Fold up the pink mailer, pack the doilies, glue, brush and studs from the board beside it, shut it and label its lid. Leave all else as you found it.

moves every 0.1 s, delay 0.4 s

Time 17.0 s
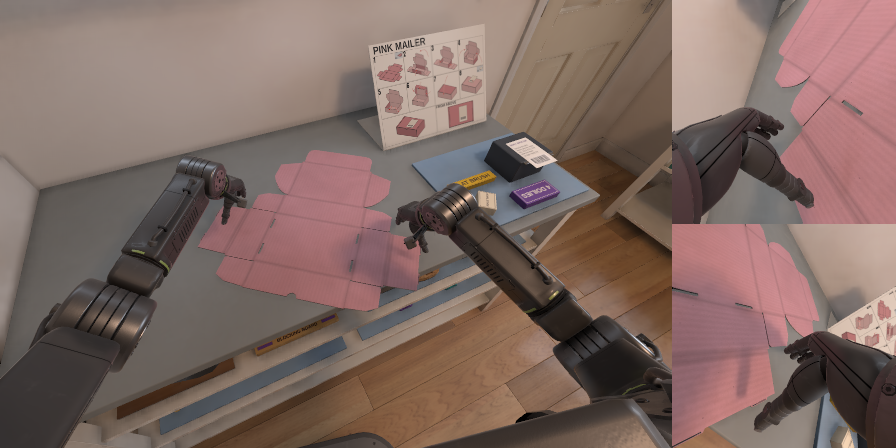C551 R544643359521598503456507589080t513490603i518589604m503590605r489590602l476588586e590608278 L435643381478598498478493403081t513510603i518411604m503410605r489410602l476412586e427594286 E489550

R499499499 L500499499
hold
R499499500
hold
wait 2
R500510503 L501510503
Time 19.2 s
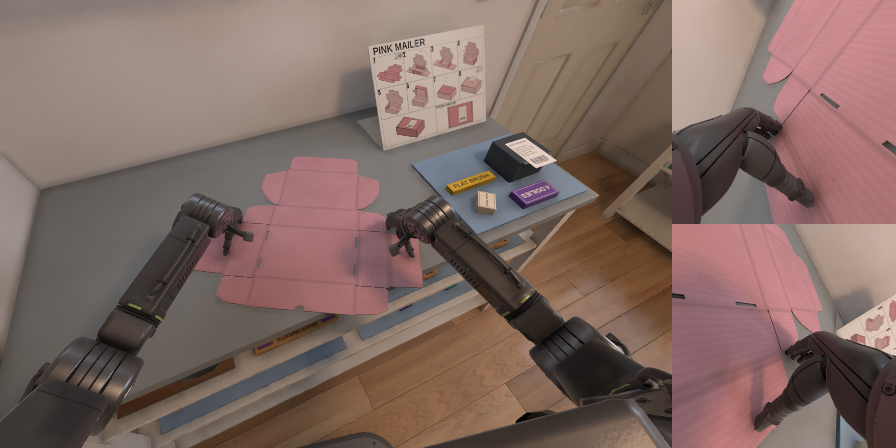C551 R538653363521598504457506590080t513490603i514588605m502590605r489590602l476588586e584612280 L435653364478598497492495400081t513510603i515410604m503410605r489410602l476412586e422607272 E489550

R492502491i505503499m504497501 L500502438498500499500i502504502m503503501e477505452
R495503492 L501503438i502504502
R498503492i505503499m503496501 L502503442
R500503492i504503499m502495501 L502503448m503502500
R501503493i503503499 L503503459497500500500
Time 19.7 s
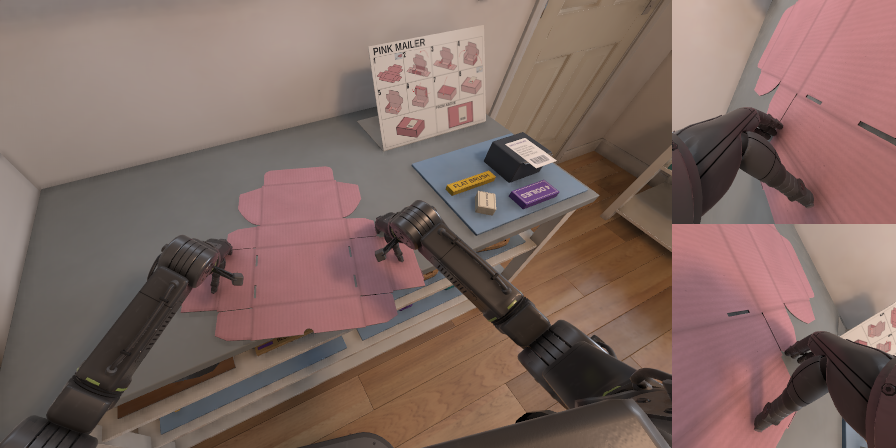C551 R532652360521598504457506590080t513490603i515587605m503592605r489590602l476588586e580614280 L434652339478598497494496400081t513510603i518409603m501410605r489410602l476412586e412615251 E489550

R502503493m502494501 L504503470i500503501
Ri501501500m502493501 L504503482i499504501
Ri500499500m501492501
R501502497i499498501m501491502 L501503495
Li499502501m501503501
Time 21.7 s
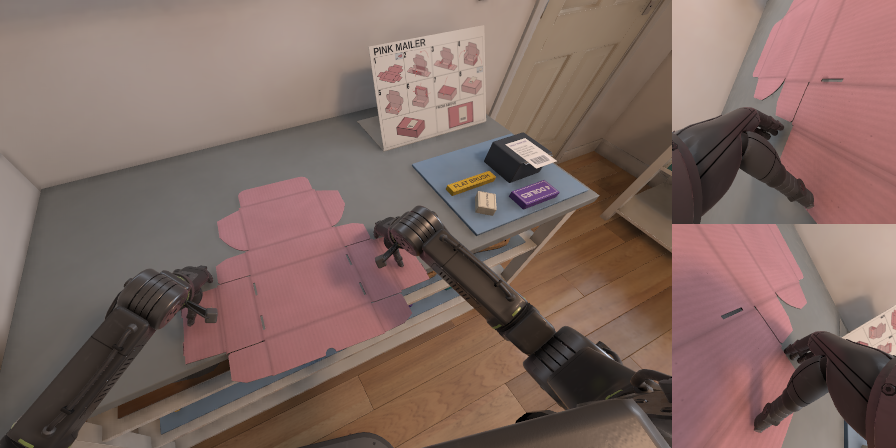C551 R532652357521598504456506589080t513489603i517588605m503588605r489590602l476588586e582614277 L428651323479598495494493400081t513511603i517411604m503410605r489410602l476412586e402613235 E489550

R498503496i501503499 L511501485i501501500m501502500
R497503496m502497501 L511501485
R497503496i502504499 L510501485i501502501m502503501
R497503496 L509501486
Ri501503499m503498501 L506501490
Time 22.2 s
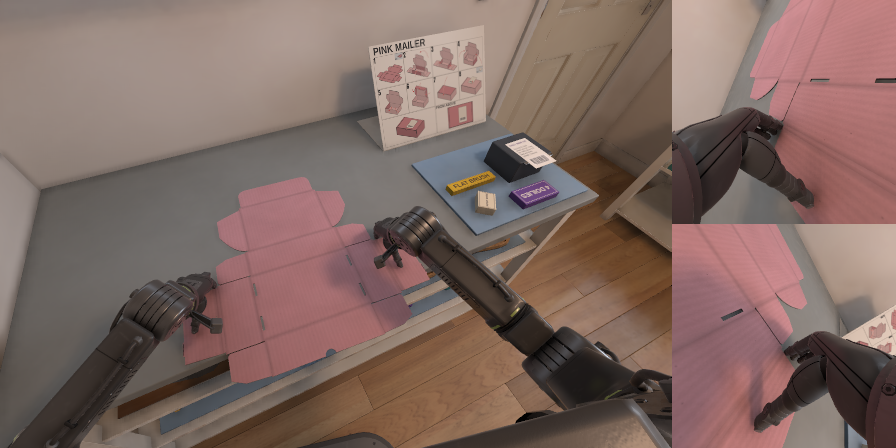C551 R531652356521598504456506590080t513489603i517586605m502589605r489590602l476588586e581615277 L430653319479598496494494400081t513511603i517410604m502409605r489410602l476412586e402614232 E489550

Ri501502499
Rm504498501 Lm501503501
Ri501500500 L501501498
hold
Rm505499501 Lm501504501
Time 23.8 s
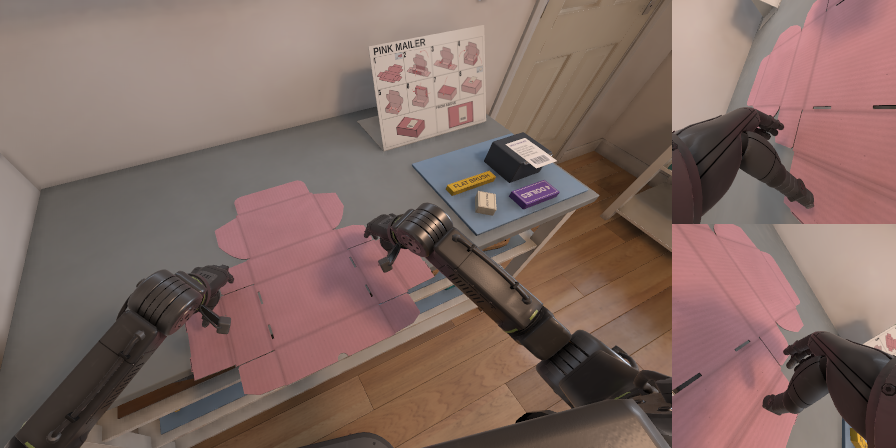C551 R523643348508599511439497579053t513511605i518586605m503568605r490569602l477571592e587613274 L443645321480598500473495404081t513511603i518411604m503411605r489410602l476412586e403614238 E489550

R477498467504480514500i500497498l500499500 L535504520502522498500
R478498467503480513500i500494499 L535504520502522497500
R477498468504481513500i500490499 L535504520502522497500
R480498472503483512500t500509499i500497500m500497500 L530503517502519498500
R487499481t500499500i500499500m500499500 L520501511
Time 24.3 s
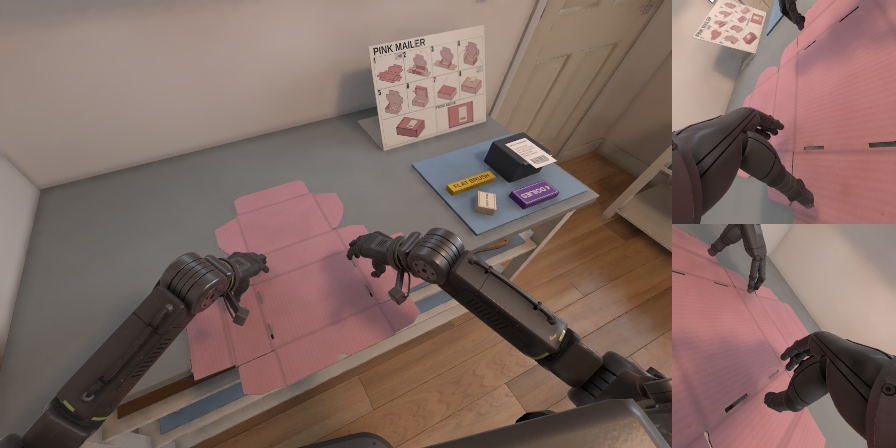C551 R513642335486598516422479559045t513513605i518575606m503566605r490566602l477568592e594612267 L457647330483598508445497416081t513511603i518411604m503410605r489410602l476412586e408614248 E489550

Rt500499500i500499500 L510500505501506499500
R498500496500498502500t500496500i500496500m500501500
Rt500498500m500501500
hold
hold
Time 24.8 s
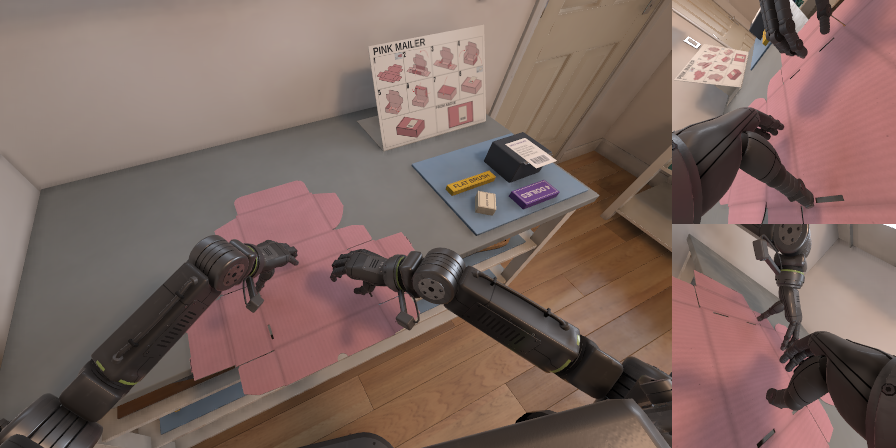C551 R506641326470594515416467542038t513516604i518570605m503564605r490566602l477568592e597609265 L468648336487598513428500431081t513511603i518411604m503410605r489410602l476412586e412613256 E489550

hold
B500493507
B499480521
B498465536
B498454547
B498449552
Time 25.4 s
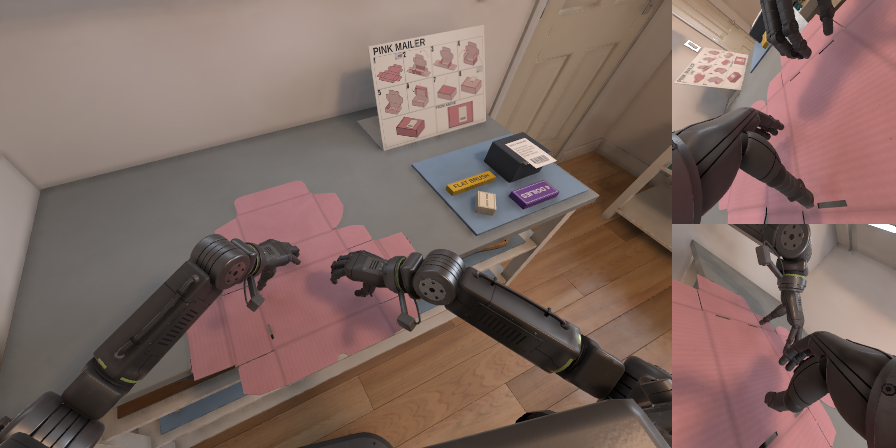C551 R506642325469594515416466541039t513513604i518566605m503566605r490566602l477568592e598609266 L468648337488598513427501432081t513511603i518411604m503410605r489410602l476412586e413613256 E489550

B499450551
B499458544
B499471531
B499487514
hold
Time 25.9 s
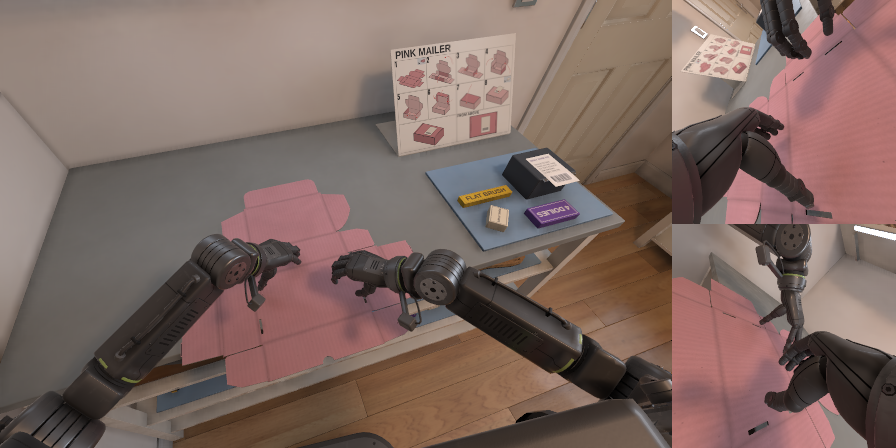C551 R506642326469594515416466541039t513513604i518566605m503566605r490566602l477568592e598609266 L468648337488598513427501432081t513511603i518411604m503410605r489410602l476412586e412613257 E489550

hold
hold
hold
hold
hold
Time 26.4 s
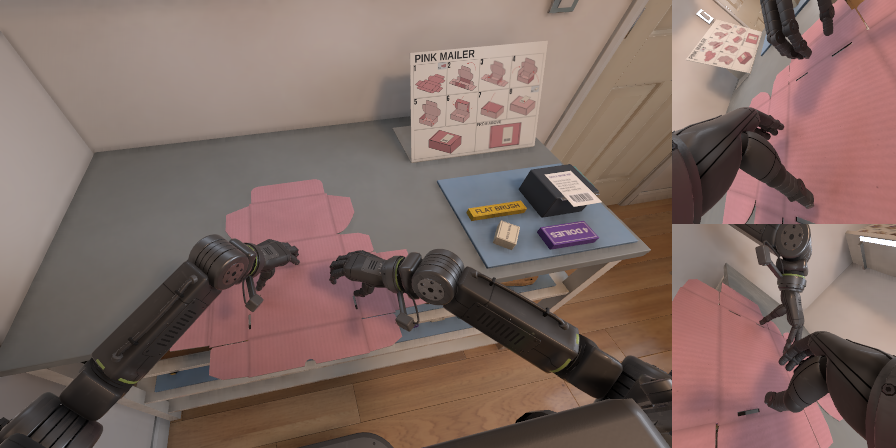C551 R505642325469594515416466541039t513513604i518566605m503566605r490566602l477568592e597609265 L468648337488598513427501432081t513511603i518411604m503410605r489410602l476412586e412613256 E489550

hold
hold
Re495506495
Re484517485
Re472527474
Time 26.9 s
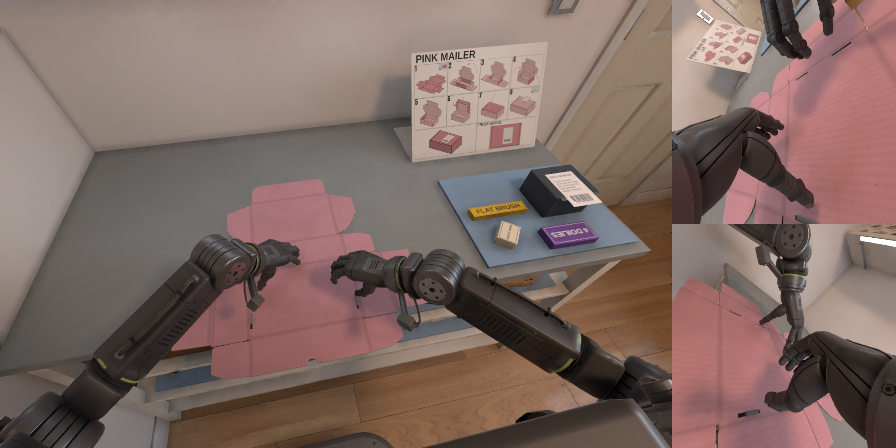C551 R505642325469594515416466541039t513513604i518566605m503566605r490566602l477568592e597609265 L468648337488598513427501432081t513511603i518411604m503410605r489410602l476412586e412613256 E489550

Re461533467
Re452534465
Re445532466
R500500499e439528468
Re434523471
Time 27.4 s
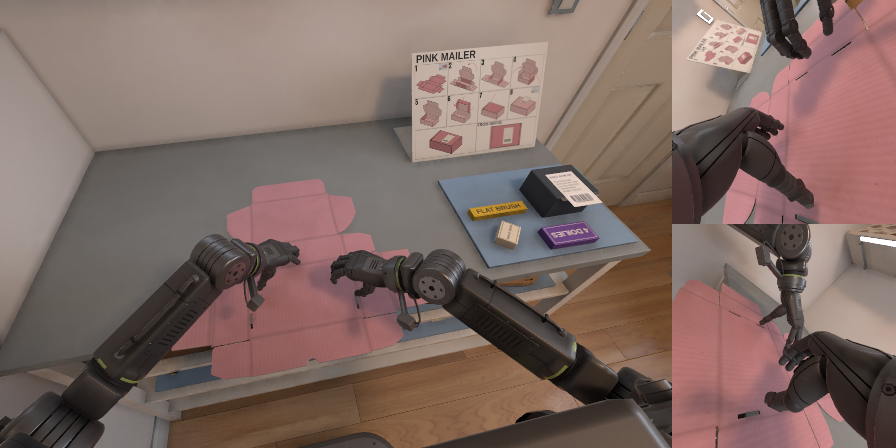C551 R505641325469594515416465541039t513513604i518566605m503566605r490566602l477568592e594613261 L468648337488598513427501432081t513511603i518411604m503410605r489410602l476412586e412613256 E489550

Re437517477
hold
hold
hold
hold
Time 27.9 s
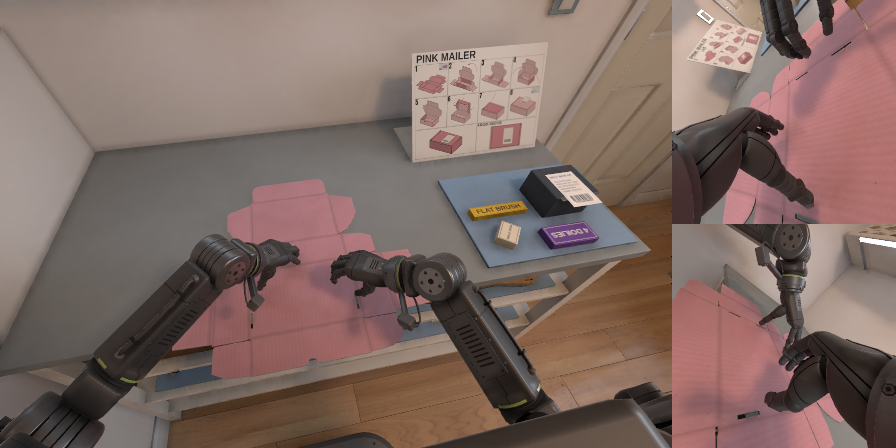C551 R506642326468594515416465541040t513513604i518566605m503566605r490566602l477568592e567627246 L468649337488598513427501432081t513511603i518411604m503410605r489410602l476412586e412613256 E489550

hold
hold
R497501477502499505500e516496480 L500502499
R493502456505497510500e533490461 L501504499
R491503438506496514500e536485443 L502506498
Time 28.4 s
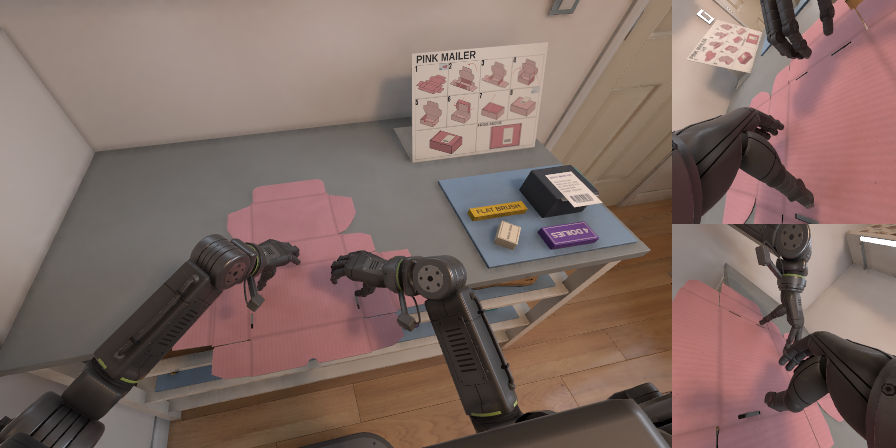C551 R506642326469594515416466541040t513513604i518566605m503566605r490566602l477568592e562628244 L468649337488598513427501432081t513511603i518411604m503410605r489410602l476412586e412613256 E489550

R490503432507495516500e529480438 L502506497
R489505433506495517500e520477438 L501506498
R488510438507495517500e515476445 L501507499
R486522452506497517500e506482461 L501507499
R485534468506498516500 L501507499
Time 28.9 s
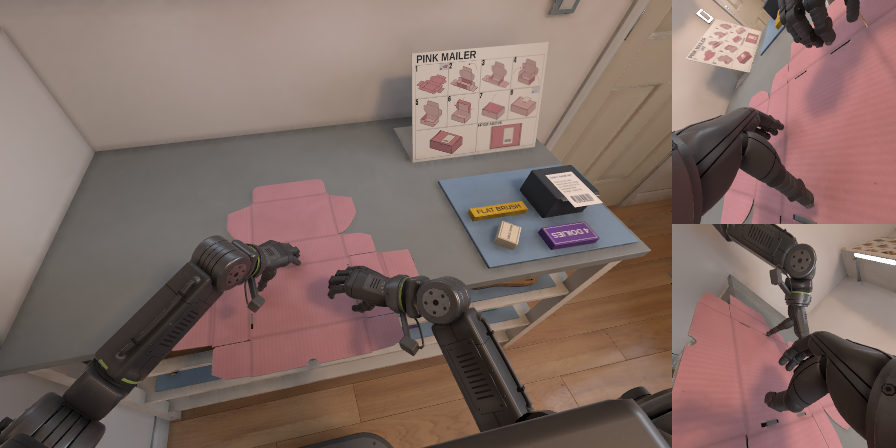C551 R503642312459589519418455536040t513513604i518566605m503566605r490566602l477568592e571624228 L468650337488598513427501432081t513511603i518411604m503410605r489410602l476412586e413613256 E489550

R485535489505499513500e492503499 L501507499
R484529505503500509500e492510515 L501507499
R484517518502500505500e493513525 L501508499
R485506524 L501510499
R489492518500500499500 Li500499500
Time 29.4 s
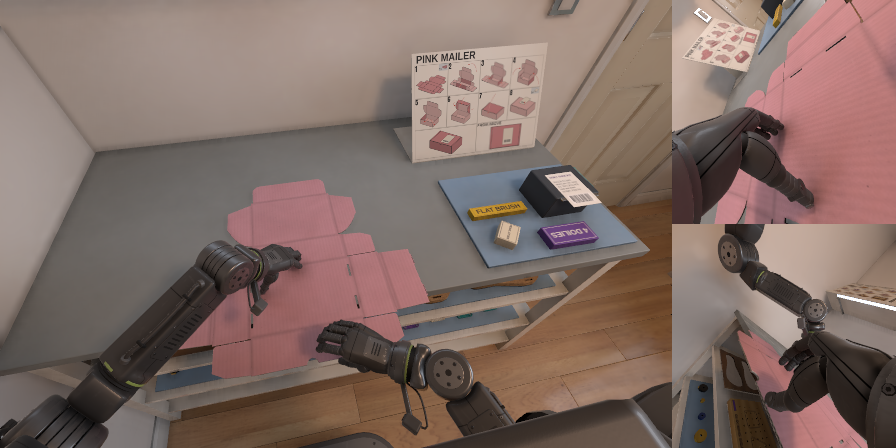C551 R497648293440577523429436528040t513513604i518566605m503566605r490566602l477568592e574618214 L469653337488598513427501432081t513511603i518411604m503410605r489410602l476412586e413614256 E489550

R494480510499500497500
R497472506498500495500 Lt502498501
R497469508498500494500t497503500 Lt503498501m503498501
R496469513497500494500t497504500 Lt504497501
R495471517497500493500t496505500 Lt505496502i502498500m504498501
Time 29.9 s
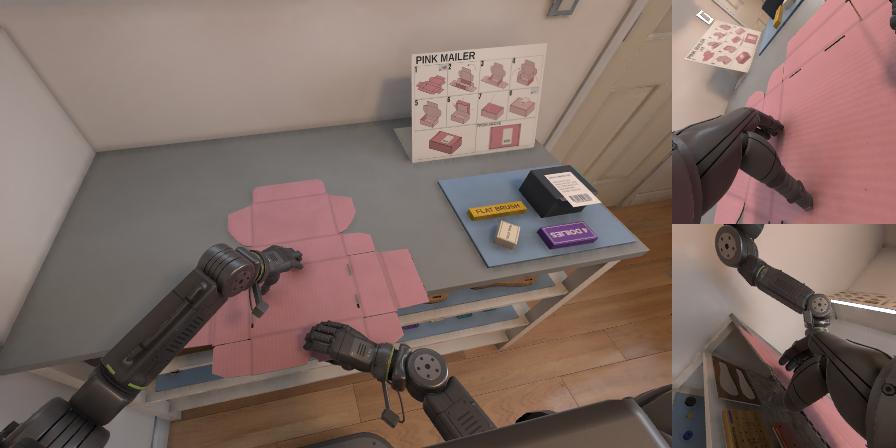C551 R491654299434571525434430525042t515511604i518566605m503566605r490566602l477568592e572622223 L469654337489598515427502431081t511512603i517411604m502411605r489410602l476412586e414614256 E489550

R494475522497500492500t496506500 Lm504497501
R493479526497500492500t497507500 Lt506496502
R492484529497500493500 Lt506495502
R492489531498500494500t498506500 Lt506495502i501499500m504497500
R493496532498500495500t497507500e483508530 Lt507495502i501499500
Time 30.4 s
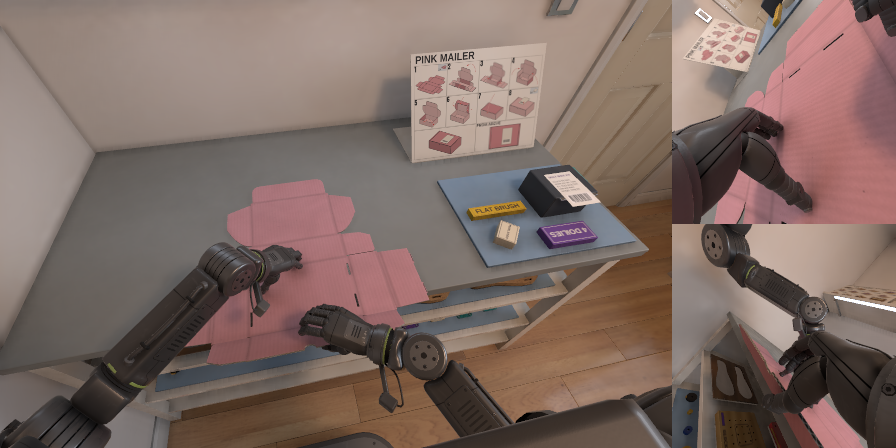C551 R489644302439576523429435528043t514510604i518566605m503566605r490566602l477568592e574622227 L469653337488598514428501431081t510513602i517412604m502412605r489410602l476412586e414614257 E489550

R493501532499500496500t496509499 Lm505497500
R494507531t495511499 Lt507495502
R495512530 Li500501500
R495518527t493511498 Lt507495502
R496521523t493509498
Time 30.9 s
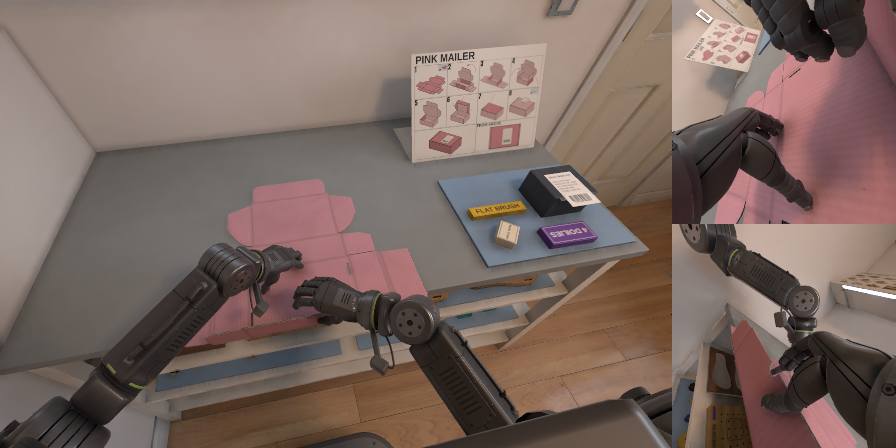C551 R487638314447583519423444530044t515508605i518566605m503566605r490566602l477568592e567627241 L469653337488598515427502431081t511511603i518410604m502410605r489410602l476412586e414614256 E489550

R497517516t492507498 Lm503500501
R497512511t489505499 Li500502501
R497498500t486503500 Lt509496502m503503501
R499487488t484501501 Lt510496502
R502481475t483501500e506499474 Li501503500m503504501
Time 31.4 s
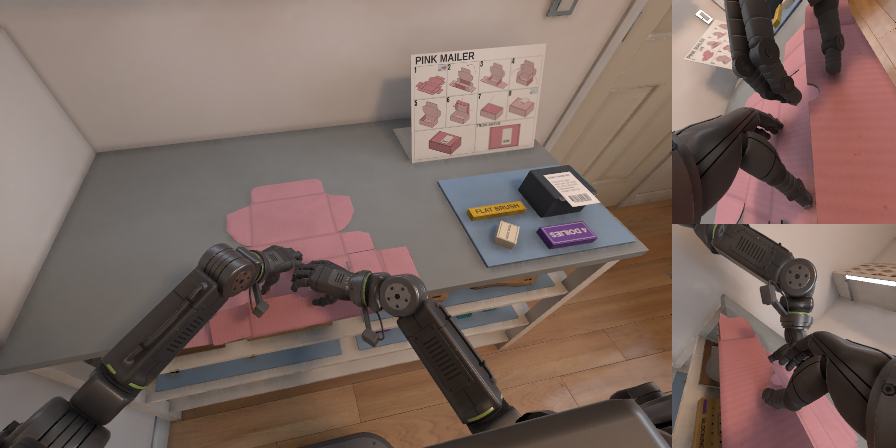C551 R485643324449584518422445530036t519517603i518566605m503566605r490566602l477568592e565627250 L469654338488598515427502431081t511510603i518410603m504407605r489410602l476412586e413614257 E489550

R507482464502500502500t486500500e510497464 Lt510495501i501503500m503504501
R510490456502500505500t493498500 Lt509495502i500503501m502504501
R511499455503500507500t497496500 Lt509494502i499505502
R508502467502500506500t499496500 Lt509493502i499507502m501505501
R505502482t506496501 Li499508502
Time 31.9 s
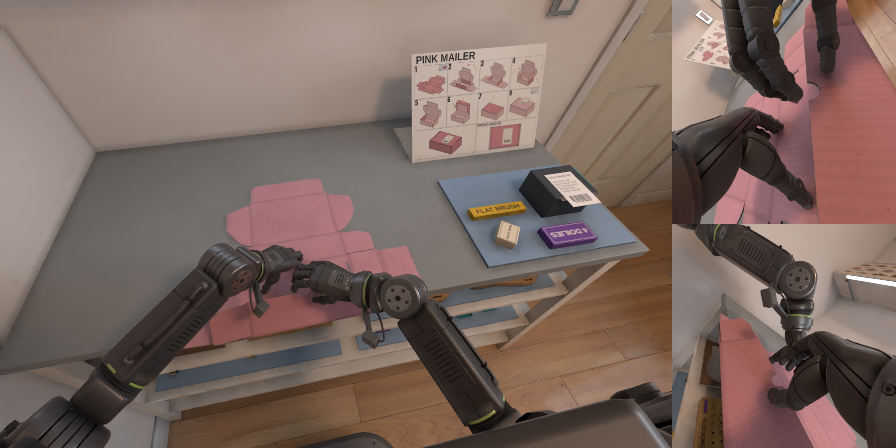C551 R486640320449584519422446530034t509519604i518566605m503566605r490566602l477568592e566627245 L470653337489598515427502432081t512511603i518411604m505408605r489410602l476412586e414614256 E489550

Rt509497501 Li499509502
Rt509498501 Lt510492502i499511503m501506501
Rt505499500 Lt510492503i499513504m501506502
Lt510491503i499514504
Li500513503
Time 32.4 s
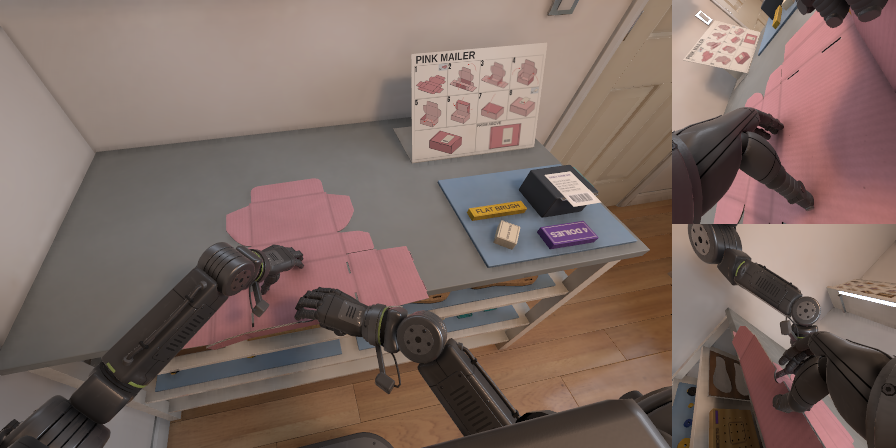C551 R489638305444580522426440529038t505514604i518566605m503566605r490566602l477568592e573624230 L469653337489598515427502432081t512512602i518411604m504409605r489410602l476412586e414614256 E489550

Lt510491503i500511502
R500501500 Lt509490503i500509502
Lt509490503i500507501m501505501
Li501505501
hold
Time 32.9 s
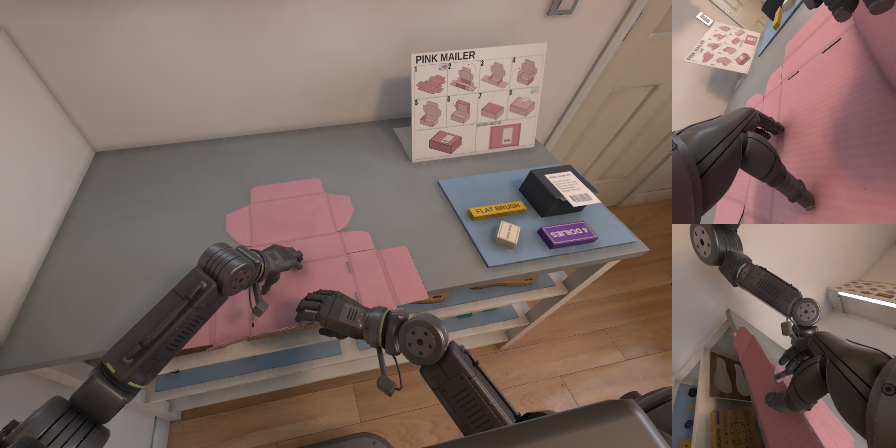C551 R489638304443580521426439529040t512513605i518566605m503566605r490566602l477568592e573624230 L470653337489598515427503432081t513512603i517416606m504410606r489410602l476412586e414614256 E489550

Lt508490503i501503501
Lt508489503
Li501502500m500506500
R506499502501499501500t500495500i500505500m500506500r500506500l500506500 L499502495498498501500i501502500
R517497504501498503500t500489500i500511500m500511500r500511500l501508499 L500489491498495500500i501501500
R528495505501497504500t500484500i500515500m500516500r500516500l501511498 L501482482498490499500
R534494505501496504500t501482499i500517499m500517500r500517500l500512496e530488505 L503483473499484499500t505495501i501498499m500499500
R536494504502495505500t501486499i500513499m500514500r500511500l500510496e527488504 L504490466499481499500t496505499i500493498m500496500
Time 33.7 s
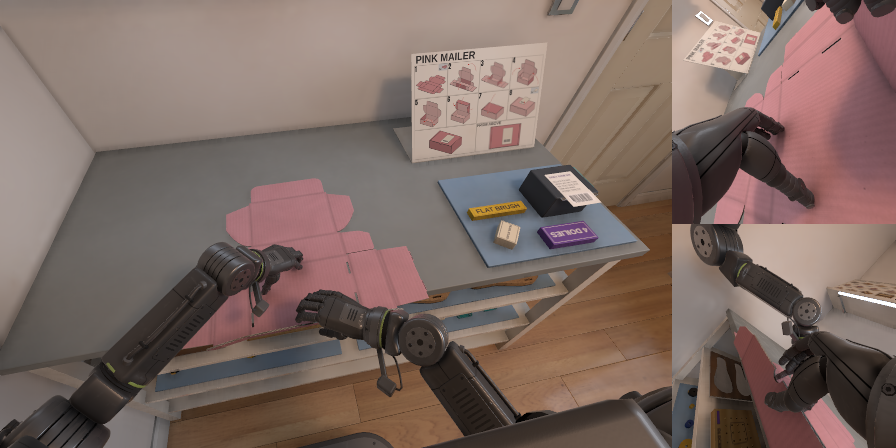C551 R489638304443580521426439529040t512513605i518566605m503566605r490566602l477568592e573624230 L470653337489598515427502432081t513511603i517414605m503410605r489410602l476412586e414614256 E489550

R536494505502495505500r500507500l499508496 L504497465499480499500t493508498m500495500
R536496506502495505500t500497499r500504500 L503503471499482498500t493508498i500494498
R536499506501495504500 L502508479499486499500i500497499
R536503506501495504500 L502513487
R536505506501495504500 L501517492500496500500
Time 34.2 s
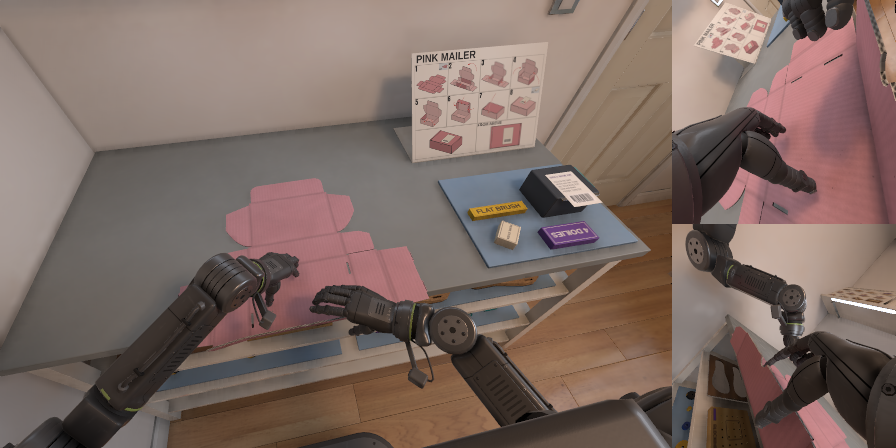C551 R502636306437575520428434523080t513490604i518588604m503589605r489588602l477585587e585619232 L470648326488599510442501418081t517506605i518414605m504412606r489410602l476412586e414618248 E489550

R530504510501496503500 L501516496
R520499517 L500510498
R509495523
R501493527
R496492528500500500500
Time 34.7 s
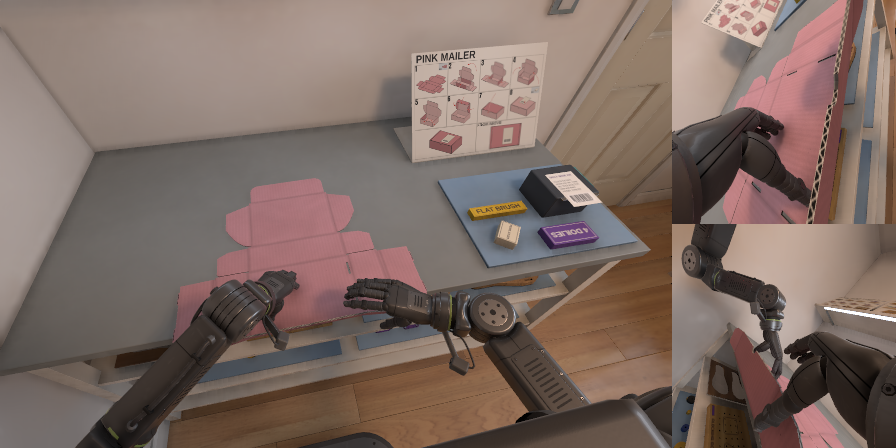C551 R517636309432571516431430517080t513489603i518589604m503590605r489591602l476588586e590616233 L471653321488599508453501412081t513510603i518411604m504410605r489410602l476412586e417621241 E489550

R491492527 Lt501500500
R487493525
R482495523500500499500
R478497519500500498500t498502501 Lt502500500
R475500515500500497500
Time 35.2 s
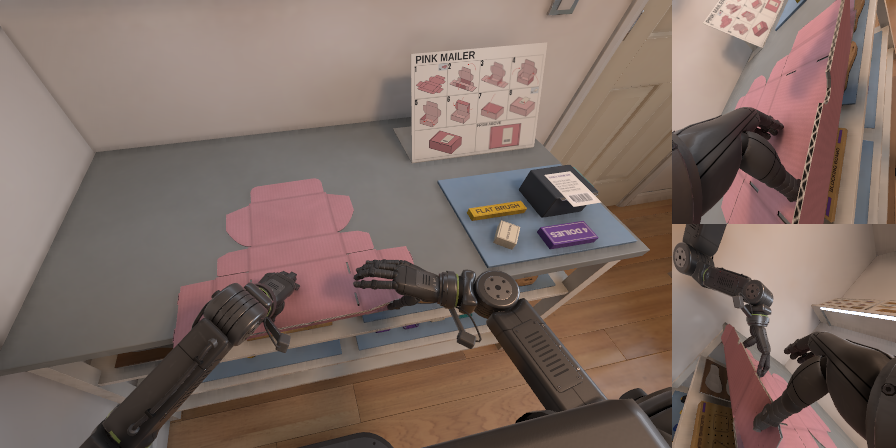C551 R518634319431571515431429516080t514489603i518589604m503590605r489591602l476588586e590617241 L471653321488599509453502412081t512511603i518411604m503410605r489410602l476412586e417621241 E489550

R473503511500500496500t497503501
R472507508499501495500t498503501 Lt502499501
R472509504499501495500t498503501
R472511499499500494500t499503501 Lt503499500m502500501
R473513495499500494500 Li500501500
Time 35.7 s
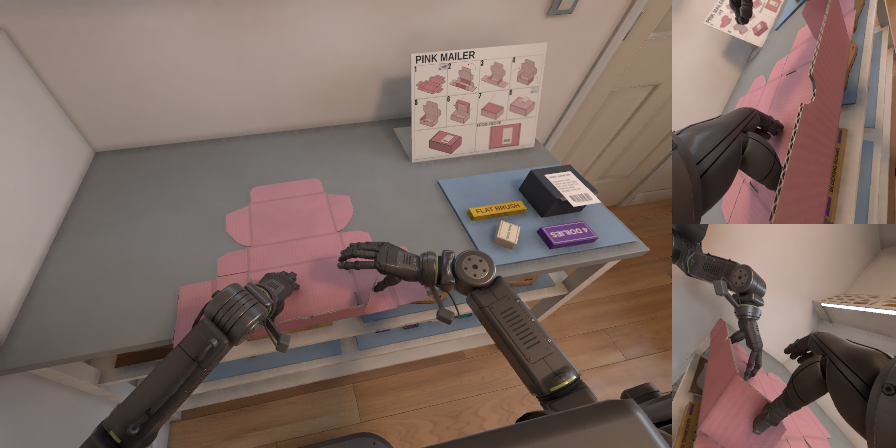C551 R509633327433573515429431516080t513488603i518589604m503590605r489591602l476588586e585620253 L471653321488599509453502412081t512511603i518411604m503410605r489410602l476412586e417621241 E489550

R475514491499500494500t501502501
R477515488499500495500 Lt504499501
R479515485499500494500t502501501 Lt504498501
R483513487499500495500 Lt503498501
Rt503500500
